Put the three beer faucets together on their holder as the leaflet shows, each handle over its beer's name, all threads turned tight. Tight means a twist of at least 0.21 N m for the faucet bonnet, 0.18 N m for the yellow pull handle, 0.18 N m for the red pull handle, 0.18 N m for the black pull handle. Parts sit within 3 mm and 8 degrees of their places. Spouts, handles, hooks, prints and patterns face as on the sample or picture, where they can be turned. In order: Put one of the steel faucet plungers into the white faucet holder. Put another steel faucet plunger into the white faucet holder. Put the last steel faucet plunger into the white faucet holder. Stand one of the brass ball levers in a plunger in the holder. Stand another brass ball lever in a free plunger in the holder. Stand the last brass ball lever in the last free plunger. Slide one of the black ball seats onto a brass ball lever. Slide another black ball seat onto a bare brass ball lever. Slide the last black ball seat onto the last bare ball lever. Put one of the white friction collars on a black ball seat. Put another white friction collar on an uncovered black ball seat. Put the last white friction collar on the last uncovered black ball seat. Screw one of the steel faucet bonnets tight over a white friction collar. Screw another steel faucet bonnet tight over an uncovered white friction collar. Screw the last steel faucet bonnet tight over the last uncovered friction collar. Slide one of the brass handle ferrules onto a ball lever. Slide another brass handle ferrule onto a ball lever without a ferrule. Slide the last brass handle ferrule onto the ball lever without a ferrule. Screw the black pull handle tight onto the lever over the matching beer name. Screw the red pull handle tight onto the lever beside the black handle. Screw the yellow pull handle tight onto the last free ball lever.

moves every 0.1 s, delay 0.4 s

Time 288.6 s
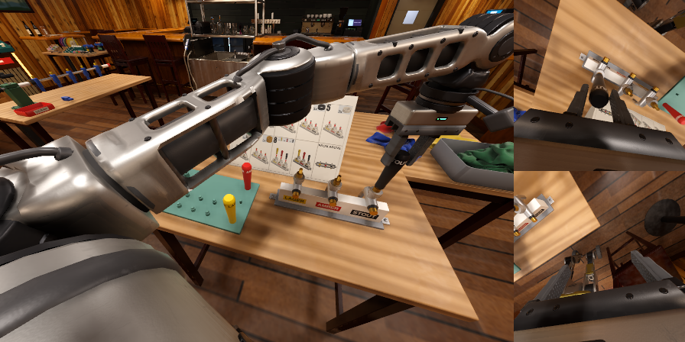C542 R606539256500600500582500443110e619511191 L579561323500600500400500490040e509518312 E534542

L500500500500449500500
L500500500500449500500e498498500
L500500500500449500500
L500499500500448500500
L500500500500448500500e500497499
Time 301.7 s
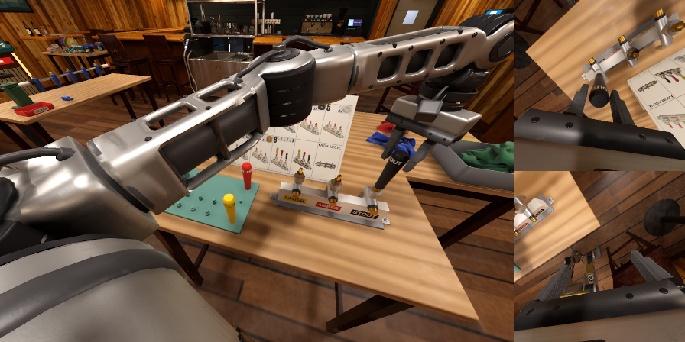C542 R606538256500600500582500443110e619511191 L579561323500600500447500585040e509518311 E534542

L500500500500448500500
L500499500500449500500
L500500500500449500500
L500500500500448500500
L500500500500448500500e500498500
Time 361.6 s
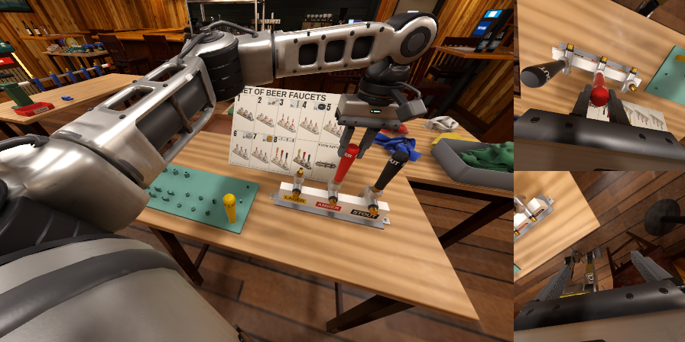C542 R606538256500600500582500443110e619511191 L556561330500600500404500528030e484515328 E534542

L500501500500531500500
L500501500500511500500
hold
hold
L500501500500500500510
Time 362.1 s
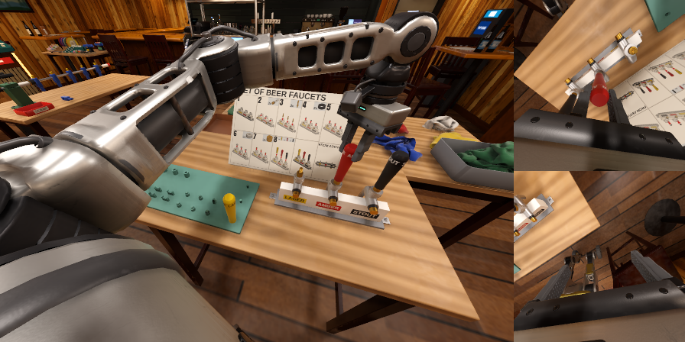C542 R606538256500600500582500443110e619511191 L556561330500600500471500596030e484517328 E534542

hold
L500500500
hold
L500499500500496500500
L500499500500477500500
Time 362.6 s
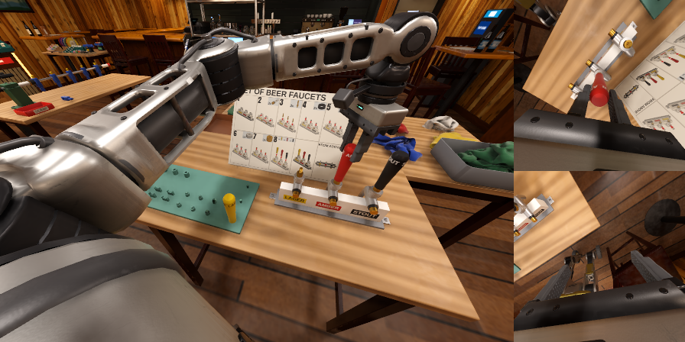C542 R606538256500600500582500443110e619511191 L556561329500600500481500598040e484517328 E534542

L500500500500457500500e498497500
L500500500500447500500
L500500500500445500500e499495499
L500501500500445500500
L501500500500446500500
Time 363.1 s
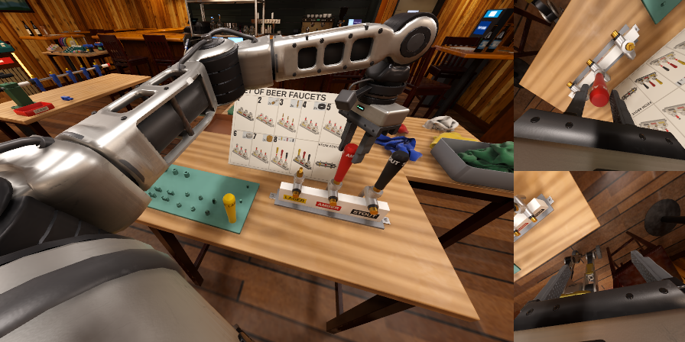C542 R606538256500600500582500443110e619510191 L556561329500600500458500591040e484517328 E534542

L500500500500446500500e500495499
L500500500500445500500
L500499500500445500500
L500500500500446500500e499495499
L500500500500446500500
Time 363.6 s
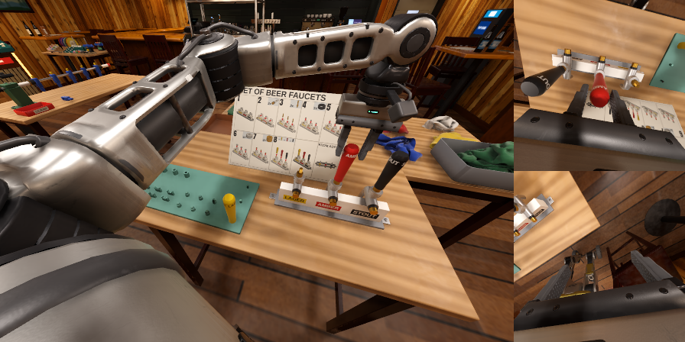C542 R606538256500600500582500443110e619511191 L556561329500600500402500521040e484515328 E534542

L500500500500445500500
L500500500500445500500e499495499
L500500500500446500500
L500500500500446500500
L500500500500445500500e499494498
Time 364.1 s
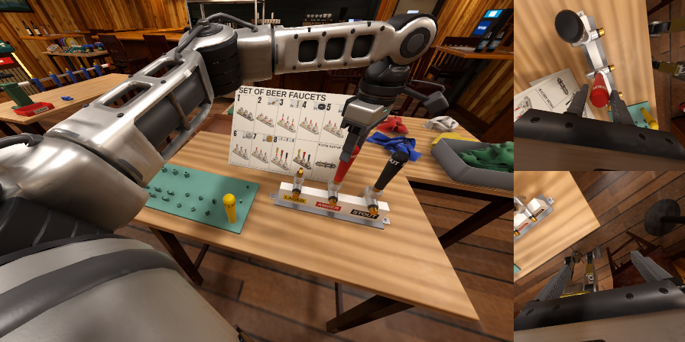C542 R606538256500600500582500443110e619511191 L556561329500600500440500420040e484513327 E534542

L500500500500445500500
L500500500500446500500
L500500500500446500500e500493498
L500500500500445500500
L500500500500445500500
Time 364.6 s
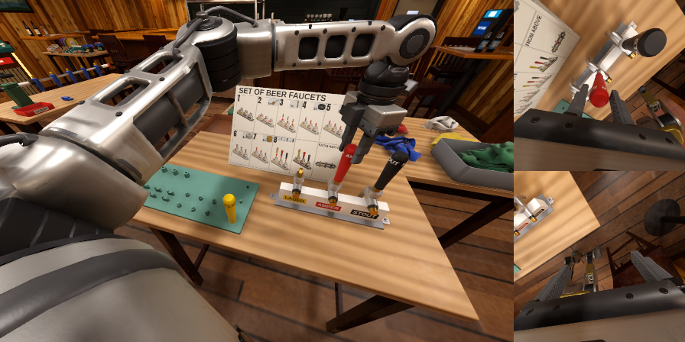C542 R606538256500600500582500443110e619511191 L556561330500600500528500404040e484510327 E534542

L500500500500446500500e500493497
L500500500500446500500
L500500500500445500500
L500500500500445500500e500491496
L500500500500446500500
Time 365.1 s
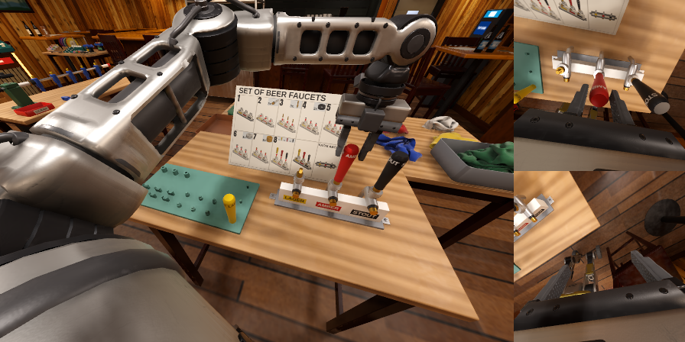C542 R606538256500600500582500443110e619511191 L556561330500600500597500475040e484508326 E534542

L500499500500446500500
L500500500500449500500
L500500500500468500500e500493497
hold
hold
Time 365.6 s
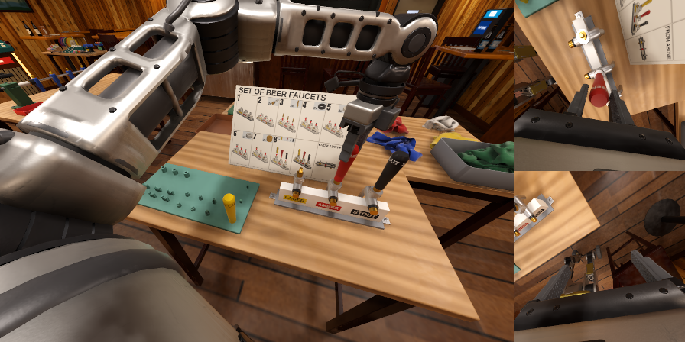C542 R606538256500600500582500443110e619511191 L556561330500600500571500571040e484503324 E534542

L500501500500500500460
hold
hold
hold
L500500500500504500500
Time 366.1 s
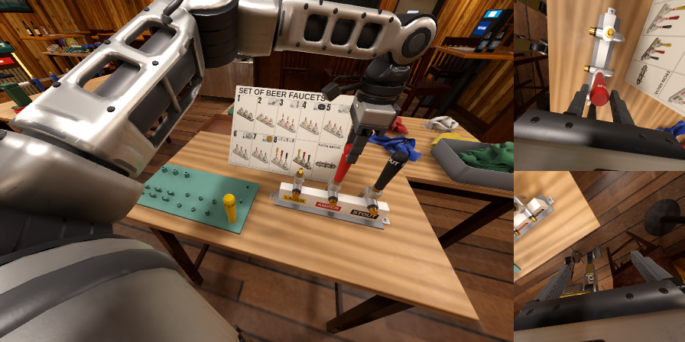C542 R606538256500600500582500443110e619511191 L556561330500600500529500596040e484501323 E534542

L500500500500523500500
L500500500500543500500
L500500500500552500500
L500500500500554500500e499506503
L500500501500554500500
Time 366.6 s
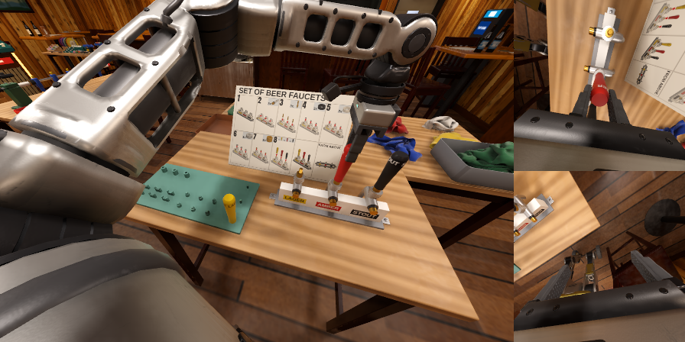C542 R606539256500600500582500443110e619511191 L556561329500600500531500595029e484501323 E534542

L500500501500554500500
L500500501500553500500e499506502
L500500501500553500500
L500500501500554500500
L500500501500554500500e500505502
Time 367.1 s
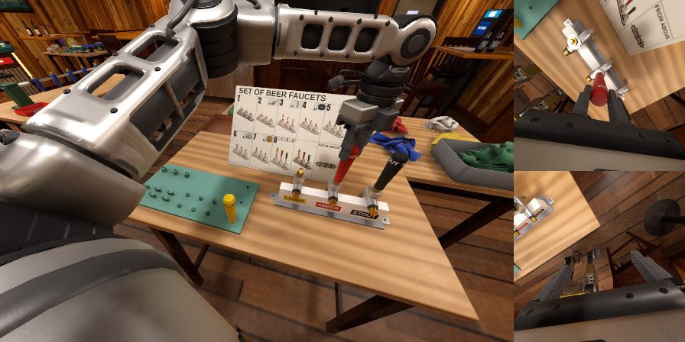C542 R606539256500600500582500443110e619511191 L556561329500600500595500532029e484505325 E534542

L501500500500554500500
L501500500500554500500
L501500500500554500500e500504501
L501500500500554500500
L501500500500554500500
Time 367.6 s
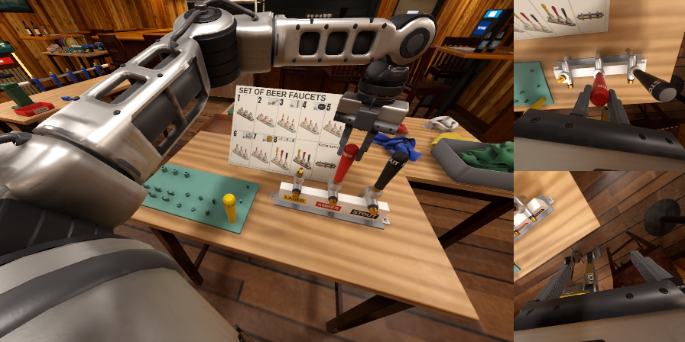C542 R606538256500600500582500443110e619511191 L555561329500600500577500436029e484509326 E534542

L501500500500554500500e500505501
L501500500500554500500
L501500500500554500500e500502500
L501500500500554500500
L501500499500554500500
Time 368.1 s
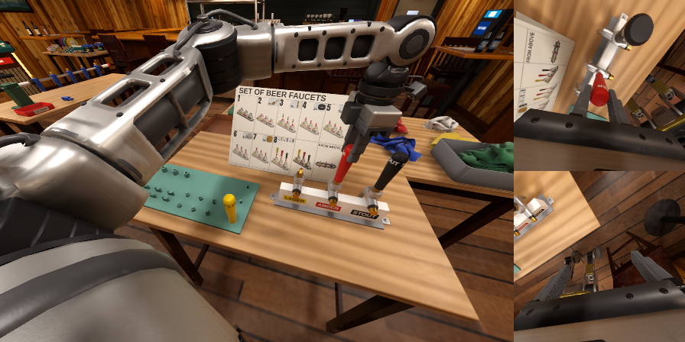C542 R606539256500600500582500443110e619511191 L555561330500600500486500401029e484512327 E534542

L501500499500554500500e500504501
L501500499500554500500
L500500499500554500500
L500500499500554500500e501501500
L500500499500554500500
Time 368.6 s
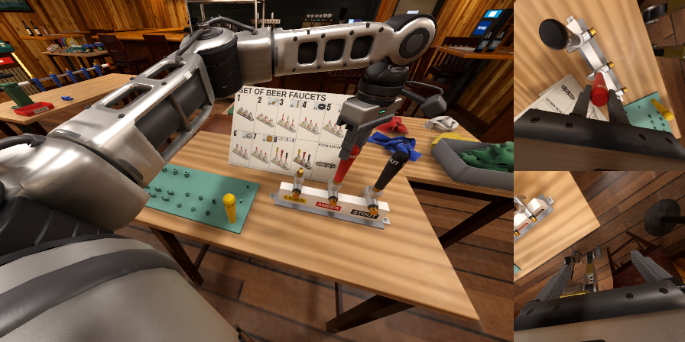C542 R606538256500600500582500443110e619511191 L556561330500600500408500461029e484514328 E534542

L500500499500550500500
L500500499500532500500
hold
hold
hold
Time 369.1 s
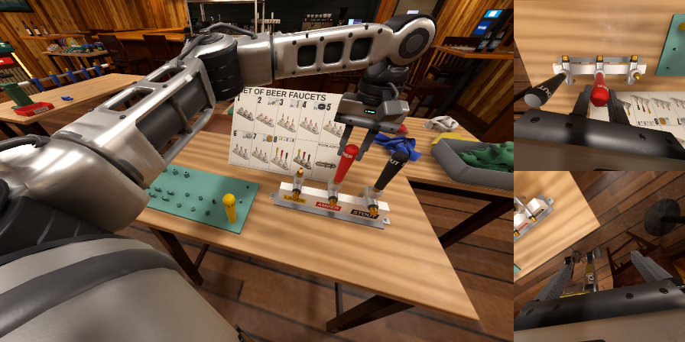C542 R606538256500600500582500443110e619511191 L556561330500600500418500558029e484516328 E534542

L500500499500502500513
hold
hold
hold
L500500501500488500500
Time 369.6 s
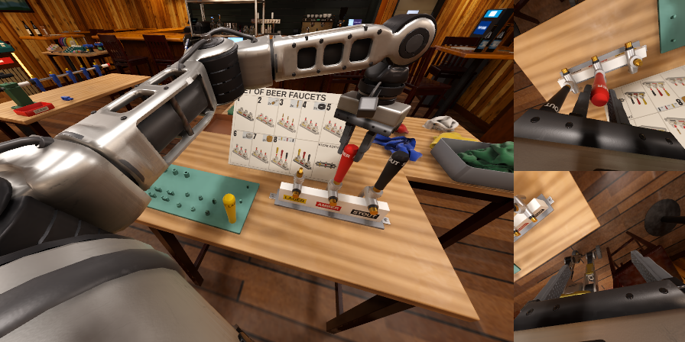C542 R606538256500600500582500443110e619511191 L556561330500600500436500577029e484517328 E534542

L500500501500467500500e500495499
L500500500500452500500
L500500500500447500500
L500500500500446500500e499495499
L500500501500446500500
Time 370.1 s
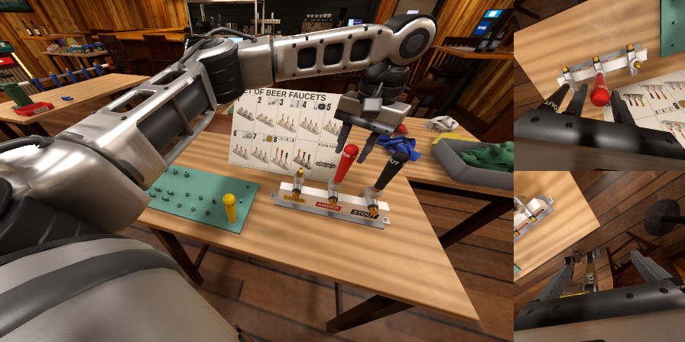C542 R606538256500600500582500443110e619511191 L556561329500600500427500568042e484517328 E534542

L500500500500447500500
L500500500500447500500
L500500500500447500500e499494499
L500500500500447500500
L500500500500446500500
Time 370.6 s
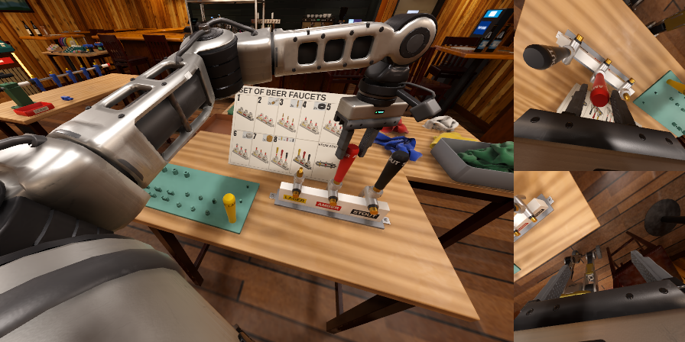C542 R606538256500600500582500443110e619511191 L556561330500600500403500475042e484514328 E534542

L500500500500446500500e499496499
L500500500500447500500
L500500500500447500500e499494498
L500500500500446500500
L500499500500446500500
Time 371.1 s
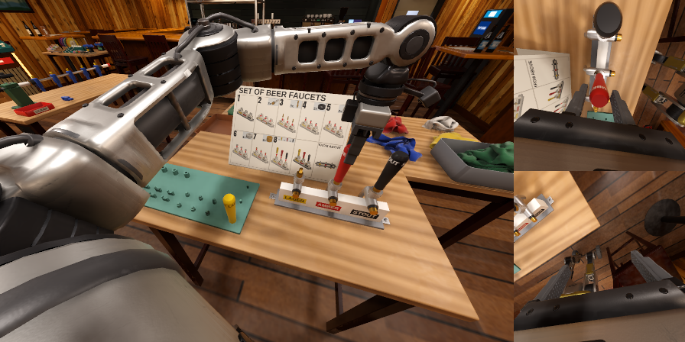C542 R606538256500600500582500443110e619511191 L556562330500600500470500405042e484513327 E534542

L500500500500447500500e499493498
L500500500500447499500
L500495500500459499500
L500488500500480500500
L498477500500494500500
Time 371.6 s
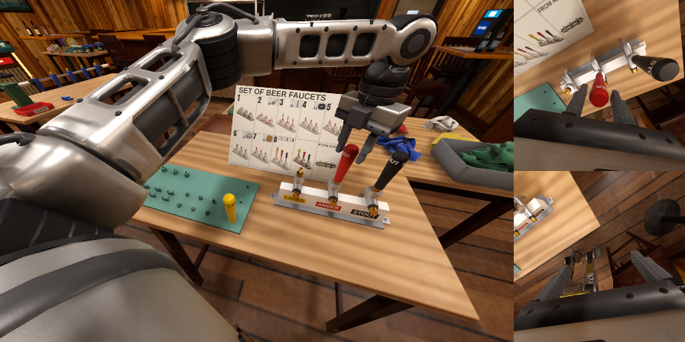C542 R606538256500600500582500443110e619511191 L556561330500600500565500424042e484510327 E534542

L493465498500497500500e495482495
L483469497500493500500e485482498
L471488495500487500500e471489505
L462505494499483500500
L460513493499482500500
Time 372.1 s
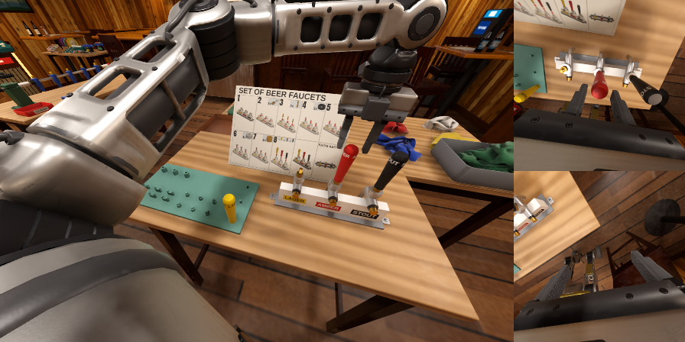C542 R606539256500600500582500443110e619511191 L555554329500600500593500464042e483506325 E534542

L461517493500482500500
L461518493500482501500
L460517493499482501500
L461517493499482500500
L461518493500482500500e462505498
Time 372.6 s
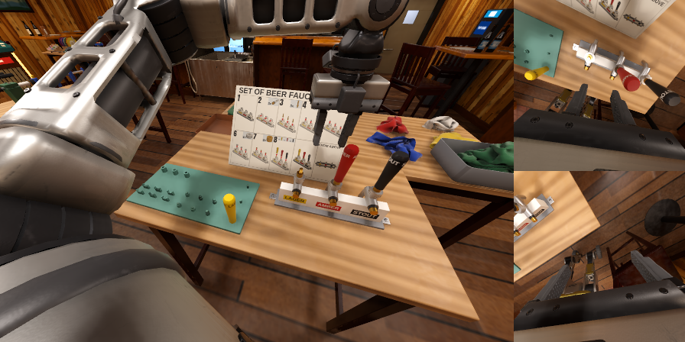C542 R606538256500600500582500443110e619511191 L537552326501600500600499490042e467501328 E534542

L461517493500482500500
L461517493500482501500
L461517494500482501500
L461517494500482500500
L460517493499482500500
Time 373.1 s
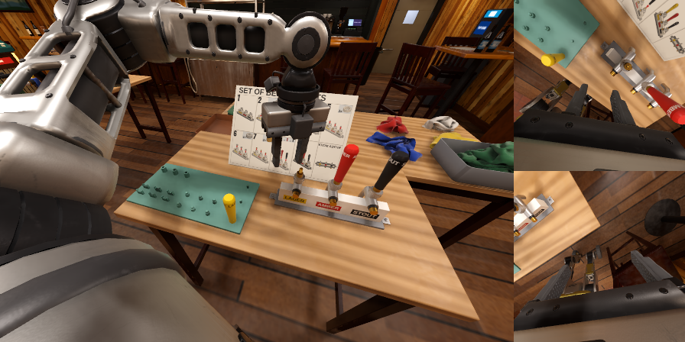C542 R606538256500600500582500443110e619511191 L516562322501600500597499525042e446504329 E534542

L461520493499483501500
L463525493500484501500
L471532494500487500500
L483537497500492500500
L493533499
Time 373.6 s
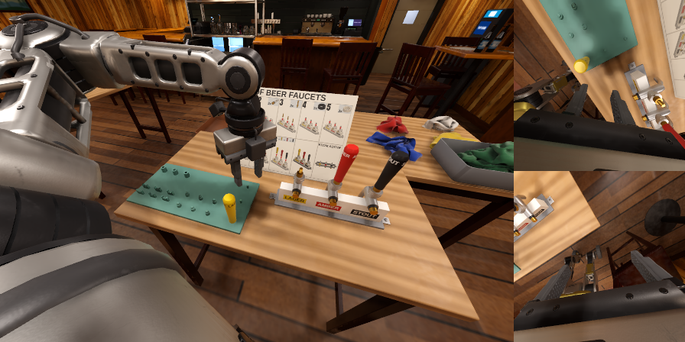C542 R606538256500600500582500443110e619511191 L494571319501600500583500556042e424512325 E534542

L499522500e503502502
L500512500
L500506500
L500503500
hold
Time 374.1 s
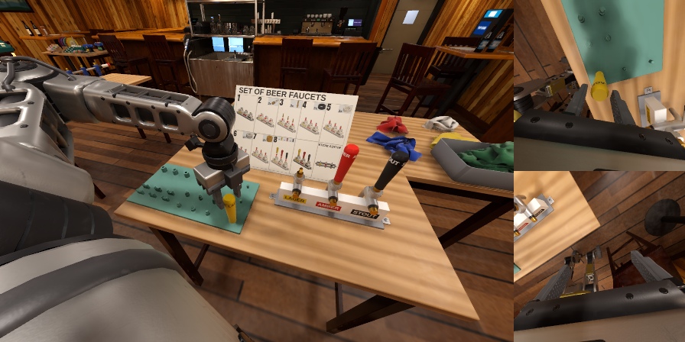C542 R606538256500600500582500443110e619511191 L483589317500600500572500569042e411523320 E534542

hold
L500500500
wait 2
L500500500500499500460
L500500500500499500460
L500500500500500500460
hold
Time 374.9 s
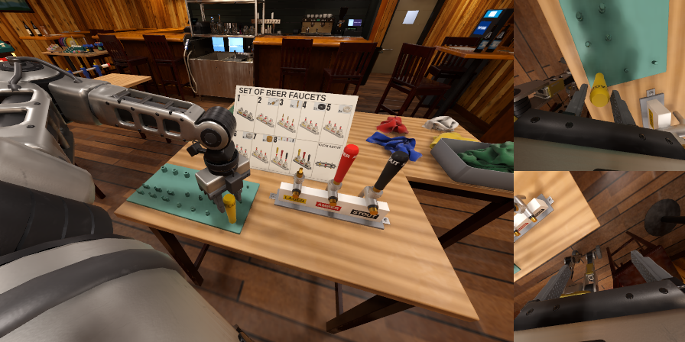C542 R606538256500600500582500443110e619511191 L483591317500600500572500569042e412523320 E534542

hold
L500500500500500500462
hold
hold
L500496500
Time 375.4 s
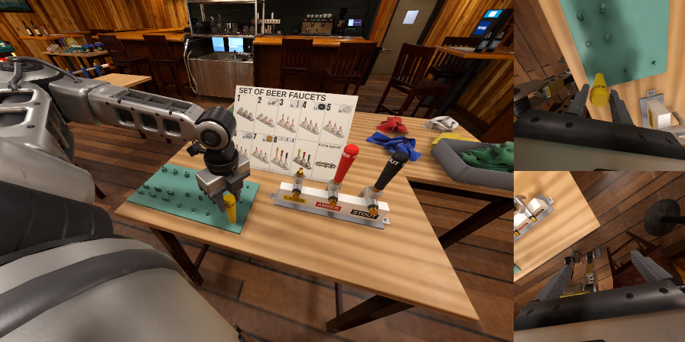C542 R606538256500600500582500443110e619511191 L483591317500600500572500569030e412523320 E534542

L500489500
L505480502500499500500
L513472505500497500500
L521467509500494500500
L527463512500492500500
L531463513500491500500e531472510
L535466514500491500500e535473510
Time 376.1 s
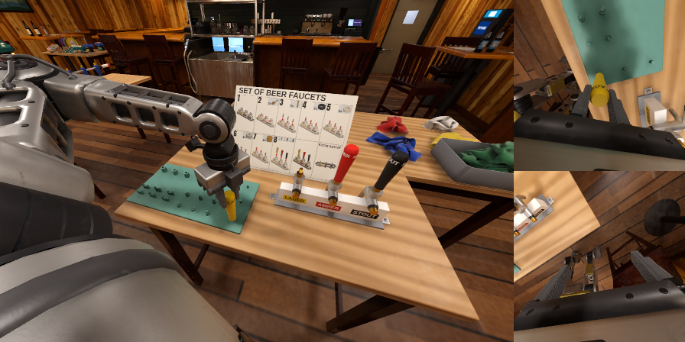C542 R606538256500600500582500443110e619511191 L484586317500600500572500570030e412522320 E534542

L538469515500491500500e537477509
L540474516500491500500
L542477518501491500500
L543480518501491500500
L542483517500492499500
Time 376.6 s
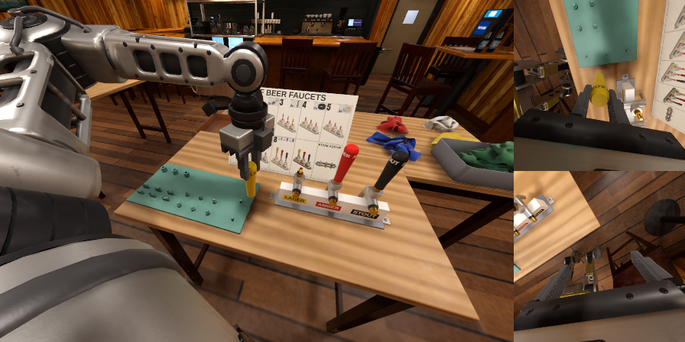C542 R606538256500600500582500443110e619511191 L499567323500600500561500580030e427509326 E534542

L539486516500493499500
L530491513500494500500
L519497509501496500500e519495497
L509501504
L503502501
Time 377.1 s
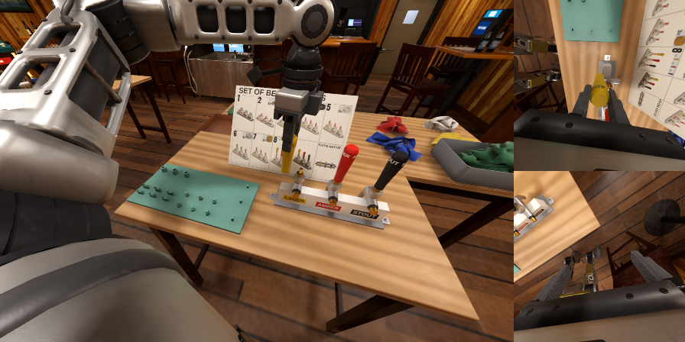C542 R606538256500600500582500443110e619511191 L522555333500600500546500589030e450501329 E534542

L500502501
hold
L499501500
hold
hold
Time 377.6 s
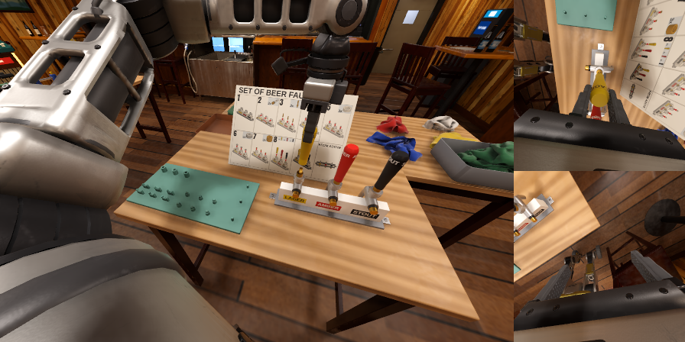C542 R606538256500600500582500443110e619511191 L532553337500600500541500591030e460499328 E534542

hold
L500504499
L501509499
L501510500
L500509500
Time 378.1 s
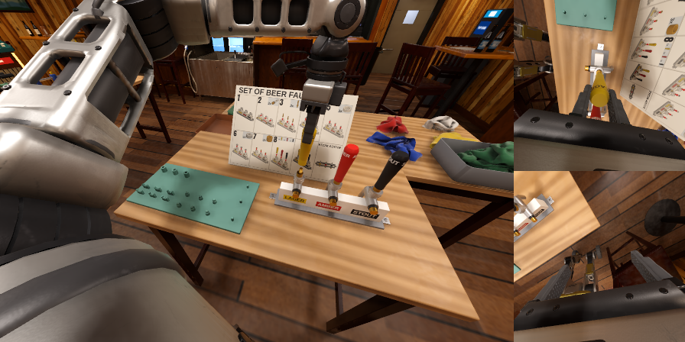C542 R606538256500600500582500443110e619511191 L531553337500600500541500591030e460499328 E534542

L500507499
L500506500
L500506500
L500506500500503500500
L500504500500522500500
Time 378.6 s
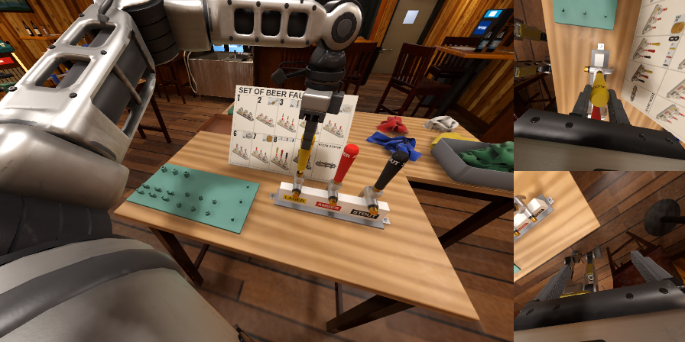C542 R606538256500600500582500443110e619511191 L532558336500600500541500591030e460501329 E534542

L500502499500542500500
L500502499500551500500e498507503
L499502499500553500500
L499502500500553500500e498506502
L499502500500553500500
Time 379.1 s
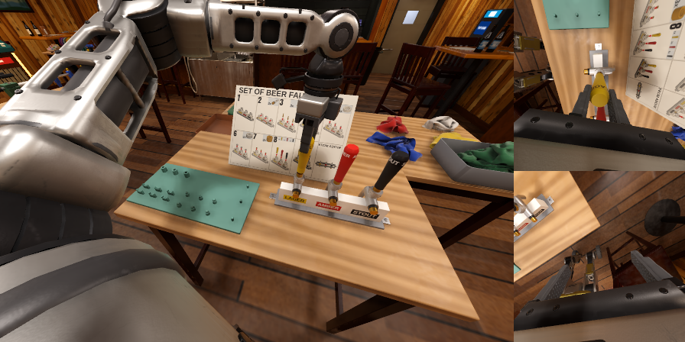C542 R606538256500600500582500443110e619511191 L532560336500600500560500580030e460503330 E534542

L499502500500553500500
L499502500500553500500e499506502
L499502500500553500500
L499502500500553500500
L499502501500553500500e500506502
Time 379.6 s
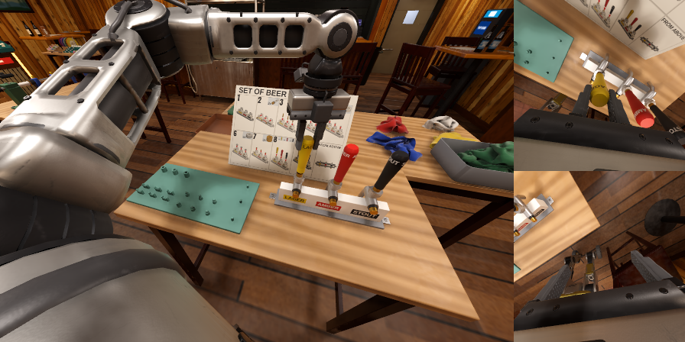C542 R606538256500600500582500443110e619511191 L531560336500600500600500494030e459506331 E534542

L500502501500553500500
L500502501500553500500
L500502501500553500500e501506502
L500502501500553500500
L500502501500553500500
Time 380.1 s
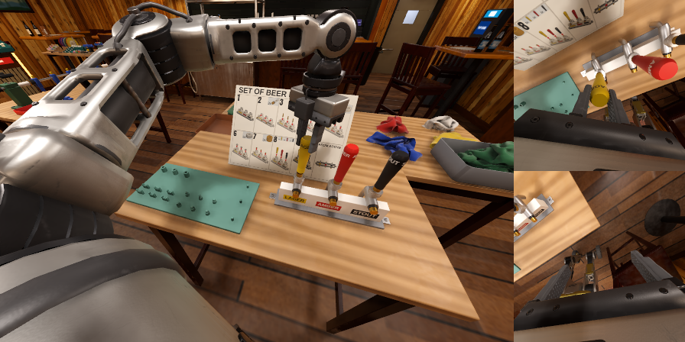C542 R606538256500600500582500443110e619511191 L531560337500600500549500413030e459510332 E534542

L500502501500553500500e501504501
L500502501500553500500
L500502501500553500500
L501502501500553500500e502504501
L501502500500553500500
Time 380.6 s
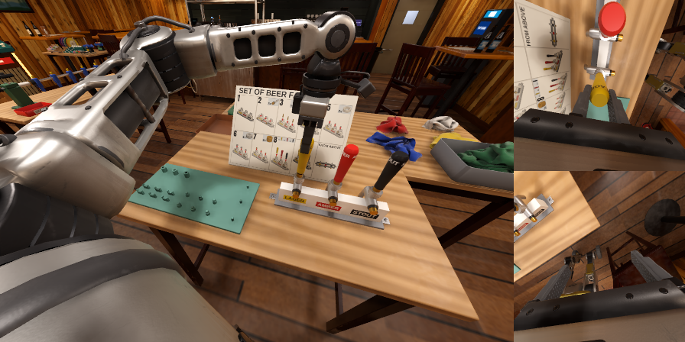C542 R606538256500600500582500443110e619511191 L531560337500600500454500411030e459514333 E534542

L501502500500553500500
L501502500500553500500e501505501
L501502500500553500500
L501502500500553500500
L501502500500553500500e501502500
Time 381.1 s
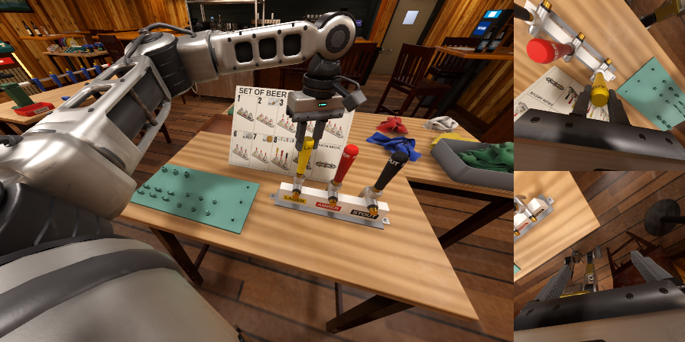C542 R606539256500600500582500443110e619511191 L532561337500600500401500490030e460516334 E534542

L501502499500553500500
L501502499500550500500
L500502500500531500500
L500502500500511500500
hold
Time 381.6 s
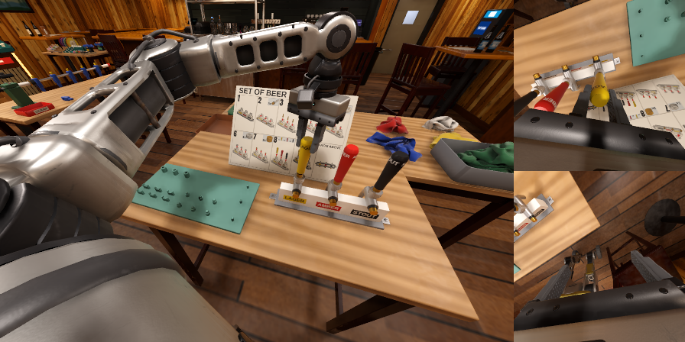C542 R606538256500600500582500443110e619511191 L532560337500600500437500578030e461518334 E534542

hold
L501502500500501500510
hold
hold
hold
